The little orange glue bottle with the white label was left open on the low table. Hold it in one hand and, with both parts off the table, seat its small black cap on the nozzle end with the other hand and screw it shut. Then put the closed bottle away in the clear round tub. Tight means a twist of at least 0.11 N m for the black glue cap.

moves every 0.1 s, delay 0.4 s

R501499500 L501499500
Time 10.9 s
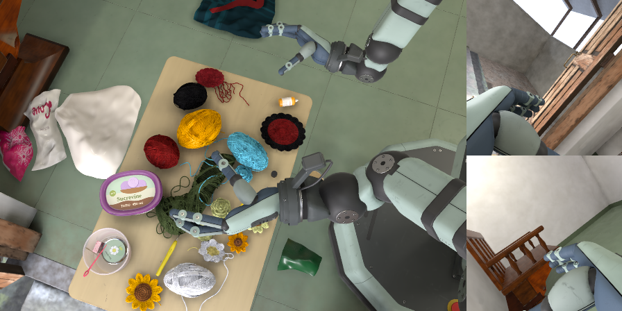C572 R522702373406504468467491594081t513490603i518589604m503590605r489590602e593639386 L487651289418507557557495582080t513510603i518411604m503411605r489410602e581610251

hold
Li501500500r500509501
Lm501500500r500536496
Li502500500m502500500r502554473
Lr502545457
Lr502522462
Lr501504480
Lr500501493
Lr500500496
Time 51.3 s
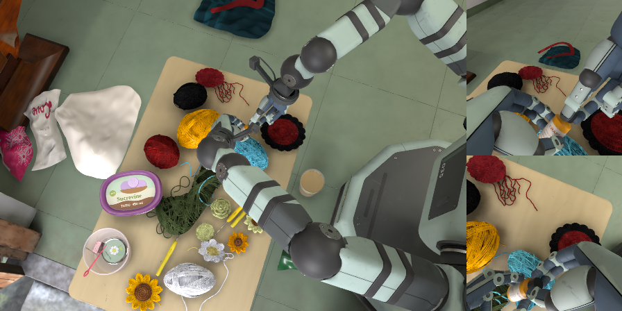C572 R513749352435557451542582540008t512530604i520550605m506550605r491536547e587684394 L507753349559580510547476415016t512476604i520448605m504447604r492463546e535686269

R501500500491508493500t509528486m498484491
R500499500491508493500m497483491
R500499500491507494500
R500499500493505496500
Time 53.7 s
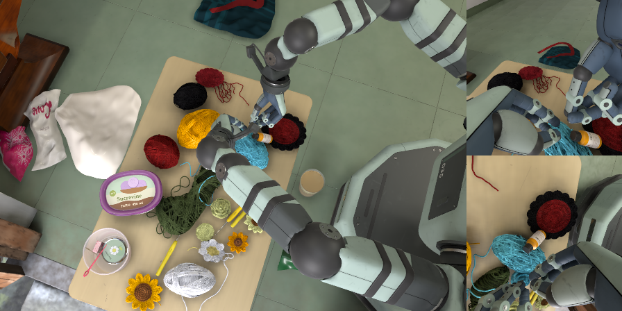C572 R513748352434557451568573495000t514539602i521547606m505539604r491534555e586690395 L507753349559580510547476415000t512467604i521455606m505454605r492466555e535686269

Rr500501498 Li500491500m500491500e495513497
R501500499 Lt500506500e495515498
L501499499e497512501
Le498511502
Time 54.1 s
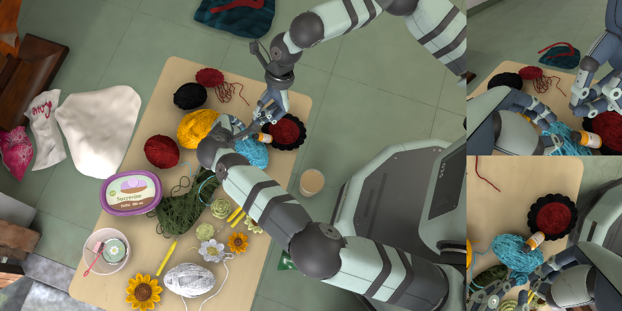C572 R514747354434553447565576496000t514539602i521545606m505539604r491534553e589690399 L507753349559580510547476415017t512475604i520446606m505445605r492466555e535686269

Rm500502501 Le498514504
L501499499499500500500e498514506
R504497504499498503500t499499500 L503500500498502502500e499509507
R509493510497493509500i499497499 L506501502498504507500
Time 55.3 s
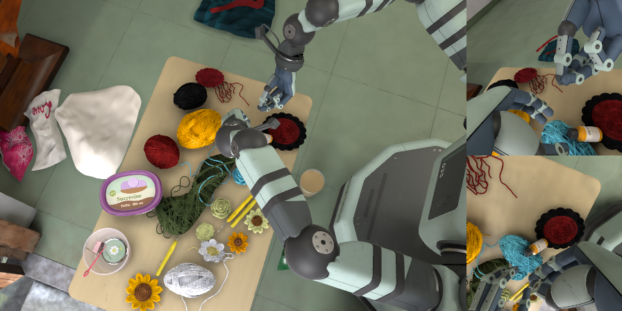C572 R518744362435534432547588499000t514538602i520545606m505539604r491535551e600694410 L512754351539592498542480412035t512485604i520437606m505436605r492466555e533690269

R492505524494487517500 L520508507492512526500e514491524
R492504523494487517500 L519510506493512525500
R492504521494488515500 L516513504493512523500
R493503519495490514500 L512515500494510521500
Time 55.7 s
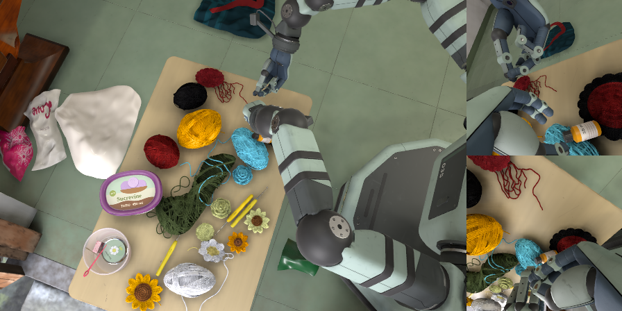C572 R516744372444512418525597497000t514538602i520545606m505539604r491535551e604699413 L519757354502599484533484407035t512485604i520437606m505436605r492466555e538682275

R494503515496492511500 L507515497495508517500
R496502511497494508500 L504514495496506512500
R498500506498496505500 L502511495498503507500
L501505497499501503500
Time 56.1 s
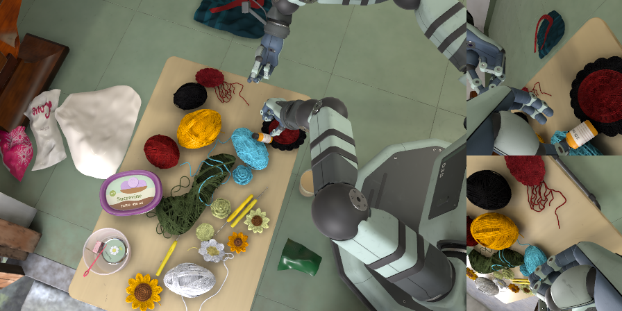C572 R513746381460493408503600491000t514538602i520545606m505539604r491535551e599703410 L526762357463590477522485404035t512485604i520437606m505436605r492466555e544679285

hold
hold
hold
hold
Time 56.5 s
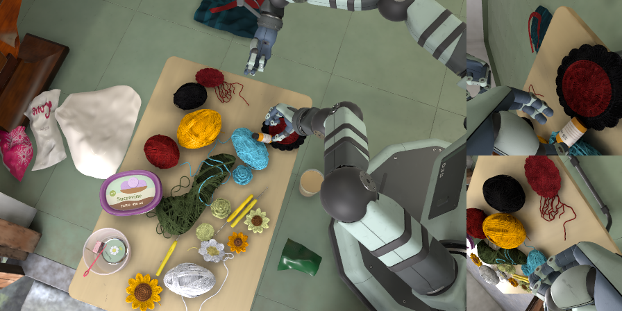C572 R511747387471484406491599486000t514538602i520545606m505539604r491535551e593707406 L527768355445580477516483403035t512485604i520437606m505436605r492466555e548680291

hold
L499500499
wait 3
Rt499498501i500500499m500501500
Rt498488503i501511502m499498495
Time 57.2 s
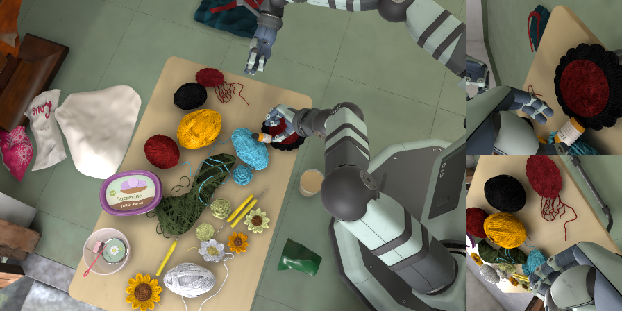C572 R511747387471484406491599486000t514538602i520545606m505539604r491535551e593707406 L527768355444580476516483403035t512485604i520437606m505436605r492466555e548680291

Rt498474505i499526503m499493480r500499501
Rt497460502i496536500m500496467r500499503
Rt499462499i494531497m501501468r500499504
Rt500474497i495521496
Rt501486497i496510497
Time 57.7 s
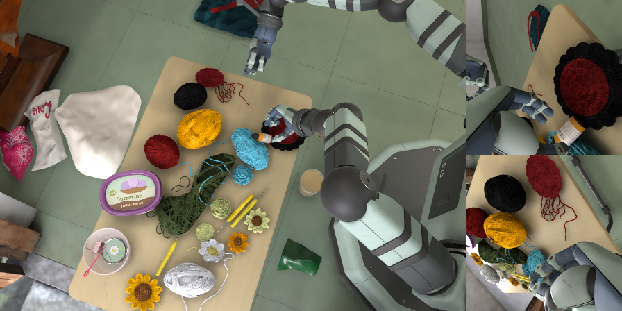C572 R511747387471484406491599486000t514534603i521550607m504536600r491535551e593707406 L527768355445580476516483403035t512485604i520437606m505436605r492466555e548680291

Rm500502497
Ri498502499m500501498
Rm500501498
hold
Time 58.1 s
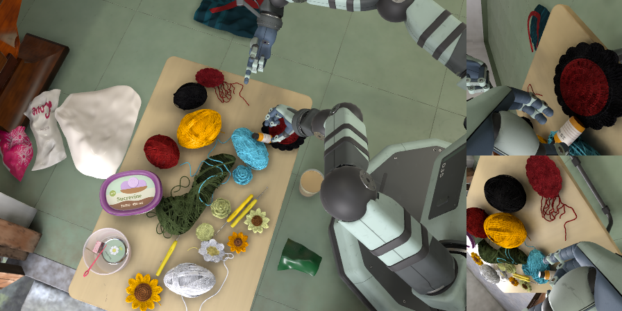C572 R511747387471484406491599486053t512495605i516585605m505535566r491534555e593707406 L527768355445580476516483403035t512485604i520437606m505436605r492466555e548680291

hold
Rt500509502i500497501 L500501499t500499500i500502500
Rt500513502i500494502 L499504499t501493499i500504499m500503499
Rt500515501i500491501 L497506499t500498500i500503500m500501500
Rt500513500i500489500 L496508500t500497500i500503500m500502500
Rt500510500i500490500 L495510499t501492498i499505499m500504499r500500498
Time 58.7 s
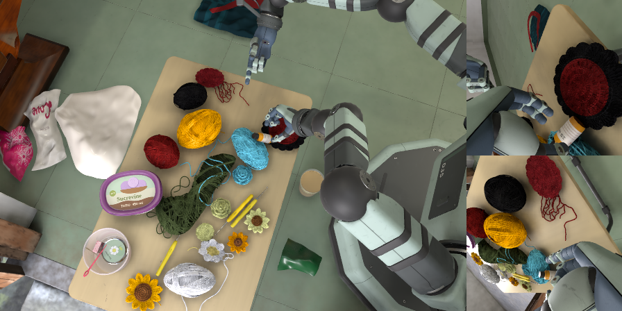C572 R511747387471484406491599486061t513489603i513589604m505537562r491534555e593707406 L527768355445580476516483403035t512485604i520437606m505436605r492466555e548680291

Rt500510500i500491500 L495510498t500501500i500499500m500501500r500500501
Rt500508500i500490500 L495508497i500498500r500500501
Ri500489500 L496506497m500499501r500500501
Ri500491500 L497504498
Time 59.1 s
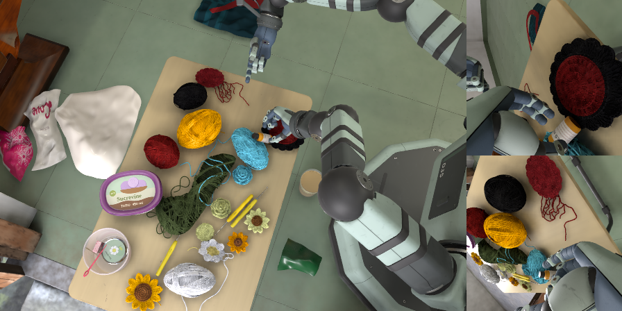C572 R511747387471484406491599486038t513506605i513577605m505537562r491534555e593707406 L526771355445580476516483403029t513481604i520441606m505438605r492466555e547682291

Rt500502500i500496500 L497503498
Rt500503500i500497500
Ri500495499
Rt500510498i501488497m500500498r500500498
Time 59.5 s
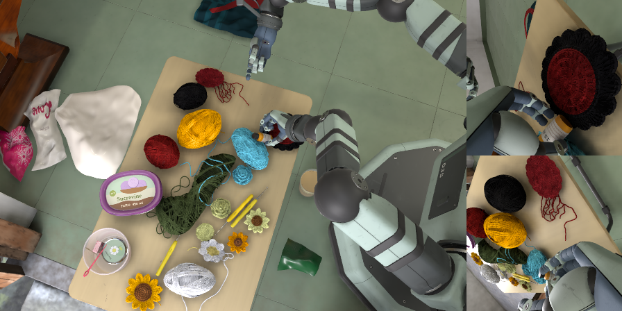C572 R511747387471484406491599486024t513515605i513565606m505537562r491534555e593707406 L524775354445580476516483403029t513482604i520440605m505439605r492466556e546684291

Rt499500500i500499500m500499500r501500500
Rt500499500i500504501m500500501r500500501 Lt500499500i500502500m500502500
Rm500500501r500500501 Lt500495500i500505500m500505500
Ri499503500 Li500505500m500505500
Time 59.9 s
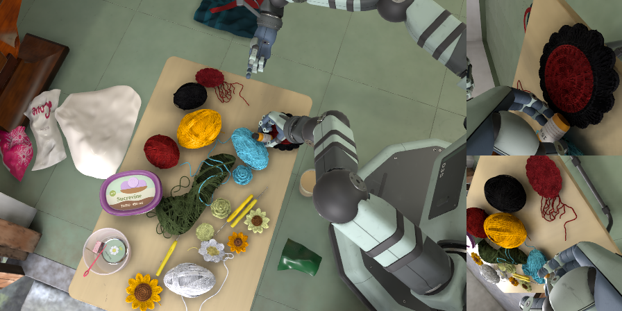C572 R511747387471484406491599486018t513517605i513559605m505537562r491534555e593707406 L523776354445580476516483403030t512482604i520440605m505439605r492466556e545685291

L501499500t500496500i500505500m500505500
Lt500496500i500505500m500505500
Lt500501500i500505500m500506500
Lt500495499i500502499m500502499
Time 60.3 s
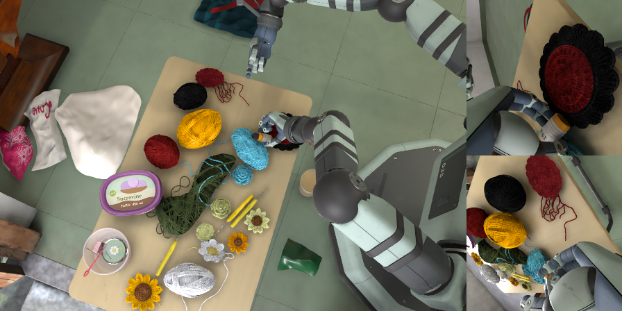C572 R511747387471484406491599486018t513518604i513560605m505536562r492534556e593707406 L523776354445580476516483403024t513480604i520443605m505442605r492466556e545685291

Lt502484496i499506498m500506497r500500498
Lt503473491i498509496m499509495
Lt503474490i498512496m499511495r500500497
Lt503474490i498514495m499513494
